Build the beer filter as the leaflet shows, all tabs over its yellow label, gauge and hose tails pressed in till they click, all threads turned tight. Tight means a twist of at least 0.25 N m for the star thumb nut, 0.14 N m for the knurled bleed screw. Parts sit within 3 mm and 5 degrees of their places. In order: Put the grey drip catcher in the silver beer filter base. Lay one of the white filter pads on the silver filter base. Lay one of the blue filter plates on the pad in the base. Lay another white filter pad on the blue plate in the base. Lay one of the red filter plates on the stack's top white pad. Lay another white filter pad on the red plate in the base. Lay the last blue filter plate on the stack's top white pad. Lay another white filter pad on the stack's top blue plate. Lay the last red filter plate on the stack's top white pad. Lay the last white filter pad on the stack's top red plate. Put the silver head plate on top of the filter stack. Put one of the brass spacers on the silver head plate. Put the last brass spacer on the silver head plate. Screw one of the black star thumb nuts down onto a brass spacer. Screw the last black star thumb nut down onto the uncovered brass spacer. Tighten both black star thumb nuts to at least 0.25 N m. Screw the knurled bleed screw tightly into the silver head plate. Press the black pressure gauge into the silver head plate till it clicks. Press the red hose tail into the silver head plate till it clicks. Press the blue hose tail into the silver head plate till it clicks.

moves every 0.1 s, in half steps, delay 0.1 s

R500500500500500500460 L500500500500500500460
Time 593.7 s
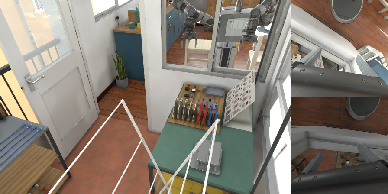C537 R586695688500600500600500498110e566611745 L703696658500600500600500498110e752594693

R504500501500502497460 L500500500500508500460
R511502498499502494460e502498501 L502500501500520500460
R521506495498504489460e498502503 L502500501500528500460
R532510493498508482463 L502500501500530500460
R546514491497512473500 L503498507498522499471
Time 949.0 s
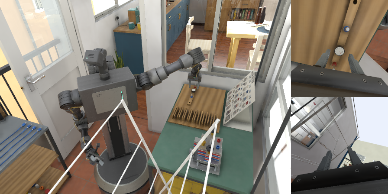C537 R413771444546444430427432506050e357775547 L590757615500600500404500530058e577656562

L500500500
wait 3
L500504500
L500510500
L498522499
L500530497
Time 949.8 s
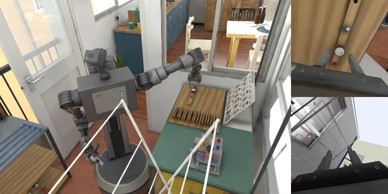C537 R413771444546444431427432506050e357775547 L590759615500600500404500530058e577658563

L501532498
L500530500
L498522499
L500512500
L500504500
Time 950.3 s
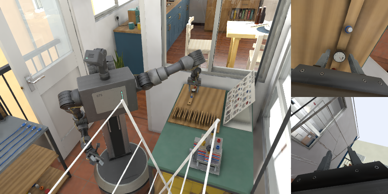C537 R413771444546444431427432506050e357775547 L590766615500600500405500530058e578661564

hold
hold
L500500500500498500460
L500500500500498500460
L500500500500500500460
L500498500500500500460
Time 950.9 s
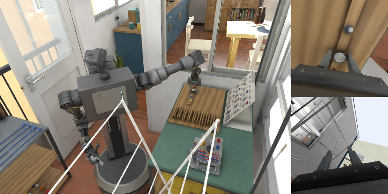C537 R413771444546444431427432506050e357775547 L590766615500600500404500529039e578662565

L500498500500500500465
hold
hold
L500490497
L499478494
L497460480
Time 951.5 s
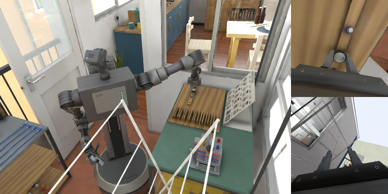C537 R413771444546444431427432506050e357775547 L590764615500600500404500529035e578660563

L496446463
L496436443
L493432429
L492432421
L491434415e466440420
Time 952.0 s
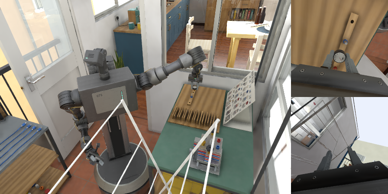C537 R413771444546444430427432506050e358775547 L589748599500600500404500529035e573647547

L492434414e459442420
L492434414e454448419
L493436417e452454422
L492436414e446454423
L493438412e442460425
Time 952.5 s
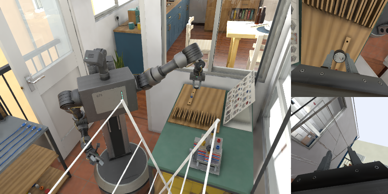C537 R413771444546444430427432506050e358775548 L587732578500600500404500529035e564635529

L492444411e440466429
L491458408e442474433
L492472404e444484434
L492486399e447494433
L492494397e448500434
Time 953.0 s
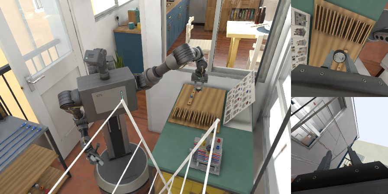C537 R413771444546444430427432506050e358775547 L585720550500600500404500529035e545627505

L491498394e449502437
L490498393e448504442
L491498394e449506447
L491500394e450506453
L491500394e451506458
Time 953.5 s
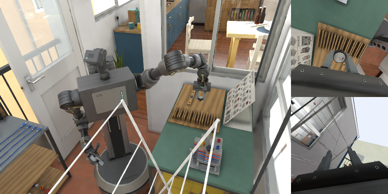C537 R413771444546444430427432506050e357775547 L582720521500600501404500529035e531629489

L491500394e455506463
L491498391e457508467
L491498391e461508472
L491500394e467508477
L492500397e474508482
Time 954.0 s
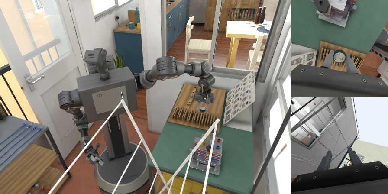C537 R413771444546444430427432506050e357775547 L580720495500600501404500529035e522631482

L490500395e480510483
L491498394e486510485
L492500399e494510488
L493504405e500512490
L495512423
